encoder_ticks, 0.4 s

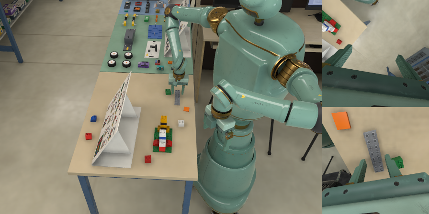R joints 64 73 -119 130 -159 67 -1, 210 -319 48, 0 -1 -100, 86 -52 0, 47. L joints 120 57 -108 114 139 -107 89, 411 269 375, 0 0 -100, 0 100 0, 110. Torso joints 424. Base. Camera 922 790 1213, -34 -63 -70, -88 47 0
2775,2878,689,3523,235,2807,2031,47,3414,2692,821,3344,3627,827,3061,110,424,0,0,2048

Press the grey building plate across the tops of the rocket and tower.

2726,2841,694,3464,216,2758,2073,47,3415,2692,821,3344,3627,826,3062,110,424,0,0,2048
